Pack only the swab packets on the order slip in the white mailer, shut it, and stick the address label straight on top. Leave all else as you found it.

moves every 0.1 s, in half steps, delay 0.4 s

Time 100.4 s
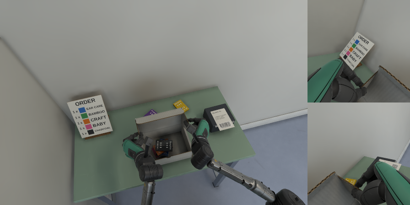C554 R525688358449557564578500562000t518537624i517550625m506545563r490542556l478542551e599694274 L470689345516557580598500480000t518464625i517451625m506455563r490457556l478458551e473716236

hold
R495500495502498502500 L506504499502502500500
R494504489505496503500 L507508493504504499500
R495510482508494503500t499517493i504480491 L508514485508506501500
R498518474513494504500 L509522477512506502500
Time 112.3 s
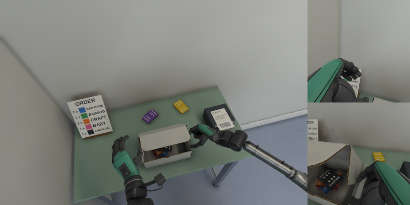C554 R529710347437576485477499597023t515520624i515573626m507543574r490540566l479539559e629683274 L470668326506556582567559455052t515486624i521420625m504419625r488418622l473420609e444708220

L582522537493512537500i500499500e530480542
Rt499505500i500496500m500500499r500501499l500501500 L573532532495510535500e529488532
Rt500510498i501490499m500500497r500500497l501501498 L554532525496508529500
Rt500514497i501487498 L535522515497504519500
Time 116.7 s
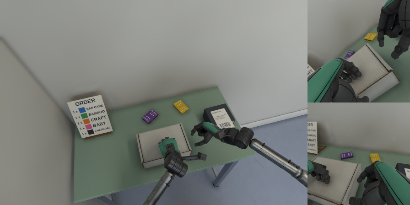C554 R534706347437577485477500597024t515520625i515572625m507544574r491540566l479539559e632681273 L505713334499600507521507402049t515485624i521421625m504421625r487421622l473420609e462701245

L462476499506494471500
L453486499507492465500
L451492497507492465500
L453494497507492465500
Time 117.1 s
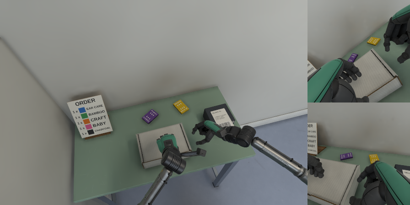C554 R535704348437577485477500597023t515521624i515573625m507544574r491540566l479539559e632680273 L504702334503600508522507403048t515485624i521421625m504422625r487421622l473420609e462697247

L451494497507492465500
L451494497507492463500
L455494496507494465500
L459494498506494469500e486516470
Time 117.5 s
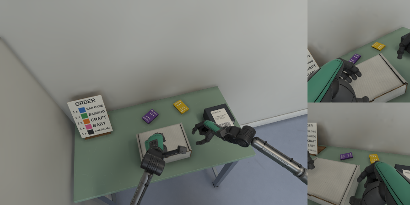C554 R535705348437577485477500597023t515521624i515573625m507544574r491540566l479539559e632680273 L496698334526596513528506404049t515485624i521421625m504421625r487421622l473420609e457701241

L467496499505494477500
L480498499504496483500
L490498499
hold
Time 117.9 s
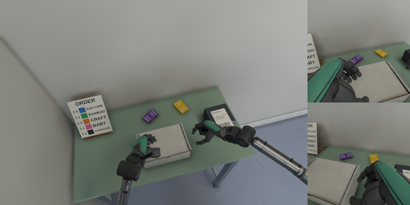C554 R535705348437577485477500597023t515521624i515573625m507544574r491540566l479539559e632680273 L486697333550584520534502406049t515485624i521421625m504421625r487421622l473420609e453707233

hold
hold
Li500499500m500501500
Lt500506501i499492501m500511495r501506498l500501500
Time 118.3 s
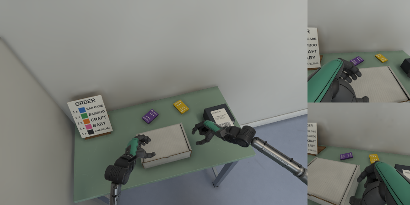C554 R535705348437577485477500597023t515521624i515573625m507544574r491540566l479539559e632680274 L482696333560576524537500407049t515485624i521421625m504421625r487421622l473420609e452709229

Lt500515501i497486501m501526480r501521487l502515498
Lt500518501i495478499m502531461r502537465l506537483
Lt500518499i495481497m502521458r502530452l506539461
Lt500513497i497489497m501508472r502514461l503522456
Lt500508498m500501489l500504472
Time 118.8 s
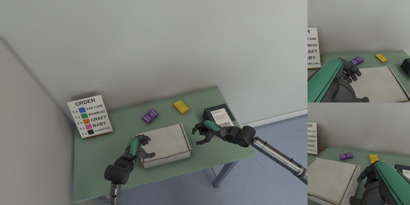C554 R535705348437577485477500597023t515521624i515573625m507544574r491540566l479539559e632680274 L482696333560577524537500407051t515489625i520416626m504429622r488426620l473421609e452709229

Lm500500496l500498489
Lr500500498l501499496
hold
hold
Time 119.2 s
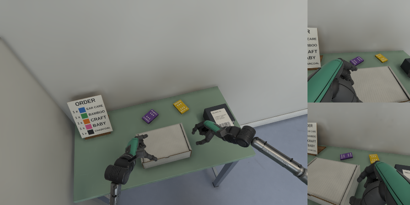C554 R535705348437577485477500597023t515521624i515573625m507544574r491540566l479539559e632680274 L482696333560577524537500407068t515509624i515397625m506456577r490460570l478462566e452709229

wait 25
R514504500508502499500t500495500i500505500 L483500494t500492502i500503501
R531510502520504497500 L460502490500498500500t500487501i500509500
R551520507533504493500 L431504484t500485501i500511500
R568524512544506494500 L406504479500498500500t500489500i500509499
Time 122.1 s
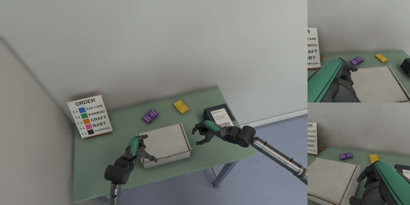C554 R535705348437577485477500597023t515521624i515573625m507544574r491540566l479539559e632680274 L482696333560577524537500407070t515512623i515398625m506456574r490460566l479461560e452709229

R576524521549506493500 L393506475t500489500i500510500
R579518527553506492500 L398506476500498500500t500488500i500513500
R577508529551506489500 L421506481t500488500i500512500
R575500530546508485500 L448504487t500490500i500512500
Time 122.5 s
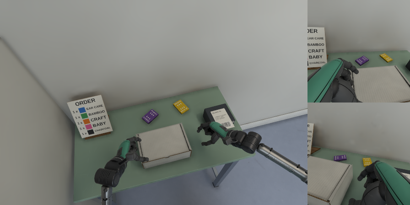C554 R543708350440580501479483596030t515516624i515578625m507544574r491540566l479539559e639681270 L471697331560577525538500408051t515498625i515409625m506456574r490460566l479461560e449708226

R568490523541514478500 L475502494t500491500i500512500
R560486512534520473500 L494500499t500491500i500512500
R547484501526526472500 Lt500491500i500506500
R534484495522530473500e498522488 L500498500500498500500t500494500i500503500
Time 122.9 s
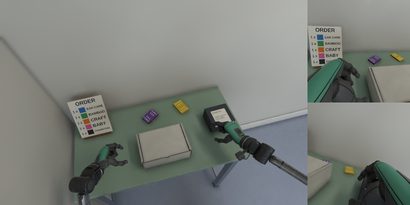C554 R560711357447578534480450584030t515516624i515578625m507544574r491540566l479539559e650686260 L451698326560576525539500408030t515484625i515423625m506456574r490460566l479461560e443706220

R519488493515526478500 Lt500496499i500507499m500500499r500499499
R509492495510520486500 Lt500498500i500502500m500501500
R506496497505510493500 Lt500497499i500503499
R502498500 Lt501489497i502508497m500500498r500500498l500500498
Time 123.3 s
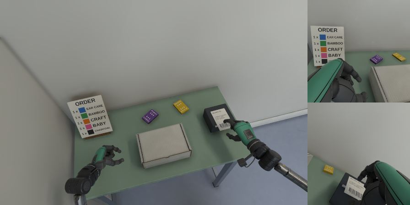C554 R573708359470575559481435573030t515516624i515578625m507544574r491540566l479539559e653692254 L449698326559576525539500408013t515474625i515435626m506456574r490460566l479461560e442706219

Lt500499500i500501500m500499500r500500501l500501500
Lt500496499i500504499m500500499r500500499l500500499
Lt501493498i501507498m500500497r500500497l500500498
Lt499503501i499495501m500500501r500500501l500500501
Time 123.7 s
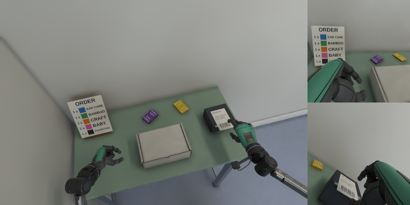C554 R576706359484573566483432571030t515516624i515578625m507544574r491540566l479539559e652695253 L449698326559576526540500408007t515470624i516439625m506457574r490459565l479460559e442706219

hold
R498500500 Lt499507502m500500502r500500502l500500502
Lm500500501
hold
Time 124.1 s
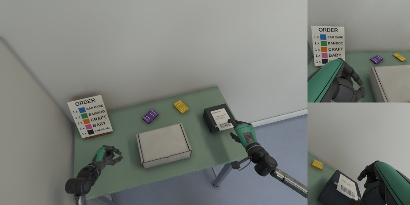C554 R576707359484573566483432571030t515516624i515578625m507544574r491540566l479539559e652695253 L449698326559576526540500408000t516462622i517447623m506456571r490460563l479461557e442706219

hold
R500504498t500505500i500496500
R500508500
R498514502i500496500
R498518502t500503500i500496500
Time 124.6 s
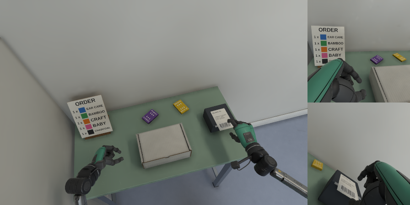C554 R575707359484573566483432571030t515516624i515578625m507544574r491540566l479539559e652695253 L449698326559576526540500408007t515469624i515438625m506456574r490460566l479461560e442706219

R497520507t500503500i500496500
R498520512t500503500i500496500
R496520515t500503500i500496500
R496516515t500503500i500496500
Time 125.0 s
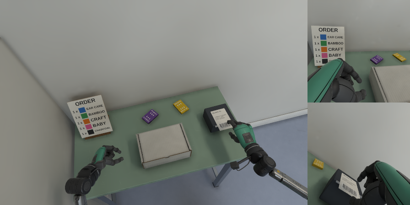C554 R575709359484573566483432571024t515520624i515574625m507544574r491540566l479539559e651696253 L449698326559576526540500408007t515469624i515438625m506456575r490460566l479461560e442706219

R497510510t500503500i500496500
R499504504t500503500i500496500
R500502502t500503500i500496500
Rt500503500i500496500
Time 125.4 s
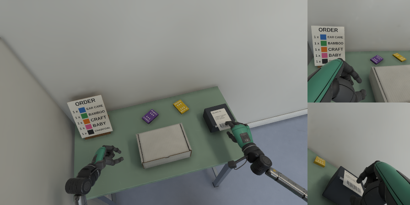C554 R574714362484573566483432571018t515524624i515569625m507544574r491540566l479539559e649698254 L449698326559576526540500408007t515469624i515438625m506456575r490460566l479461560e442706219

Rt499504500i500496500
Ri500496500
Rt500504500i501496500
Rt500504500i500496500
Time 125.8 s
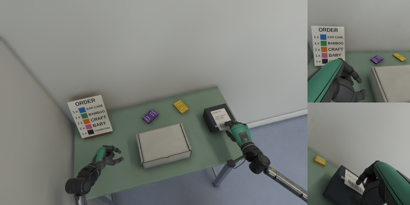C554 R574715363484573566483432571012t515527624i515564625m507544574r491540566l479539559e648699254 L449698326559576526540500408007t515469624i515438625m506456575r490460566l479461560e442706219

Rt500504500i500496500
R500498498t500504500i500496500
Rt500504500i501495500
R500496498t500504500i501495500
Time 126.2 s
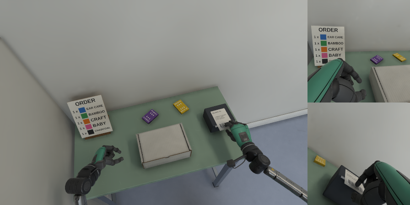C554 R574715363484573566483432571005t515531624i516559625m507544574r491540566l479539559e647699254 L449698326559576526540500408007t515469624i515438625m506456575r490460566l479461560e442706219

R502490498t500502500i500499500
R501482496t500504499i500496498m500499499
R501474492t501507497i501492496m500500497r499501498l500500498
R503466490t501510496i502490496r500500497
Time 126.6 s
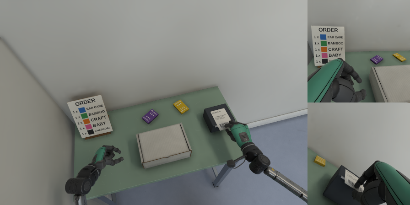C554 R574715363484573566483432571000t515535624i516555626m507544574r491540566l479539559e648699254 L449698326559576526540500408007t515469624i515438625m506456575r490460566l479461560e442706219

R505462489t501506498i501494498m500500497r500500497l501500497
R502456488t501506498i501494498m500500497r500500497
R502442486t500497502i499503502m500500503r500500503l500500502e517468506
R504428485t500501501i500501501
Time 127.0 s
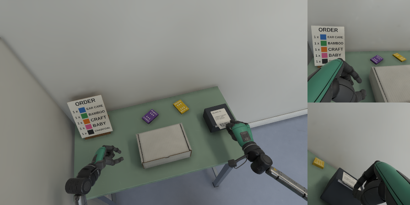C554 R575710362484573566483432571000t515540623i517549623m507544572r490540565l479539558e649698254 L449698326559576526540500408007t515469624i515438625m506456575r490460566l479461560e442706219

R504422483
R504424483t500505500i500499500
R502444488t500504499i500496499
R501474496t501508497i501491497m500500498r500500498l500500498
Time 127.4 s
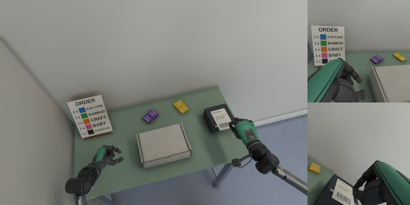C554 R575699359484573566483432571000t515538624i517552625m507544572r490540564l479539558e652693255 L449698326559576526540500408007t515469624i515438625m506456575r490460566l479461560e442706219

Rt501505498i501494498m500500497r500500497
Rm500500497l501500497
R500496498m500500497r500500497
R502488498500498500500t501504499m500500497r500501498l500501498
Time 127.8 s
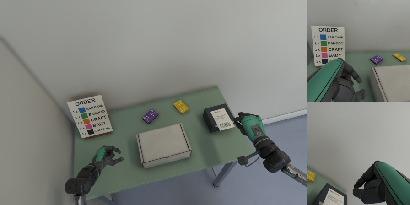C554 R576686356484573566483432571000t514540625i517552626m507544574r490540566l479539559e654687256 L449698326559576526540500408007t515469624i515438625m506456575r490460566l479461560e442706219

R502484498
Rr499501499
Ri501496499
hold
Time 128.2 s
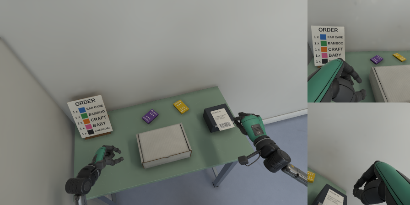C554 R576685356484573566483432571000t515540624i517551625m507544570r490540562l479539556e654687256 L449698326559576526540500408007t515469624i515438625m506456575r490460566l479461560e442706219

hold
R500504500t500502499i500498499
R500510500t500492500i499510501m500500502r500500502l500500501
R500520502t500480500i498524502m500500505l500500502
R500526502t501478500i498527501m500500505r500501503
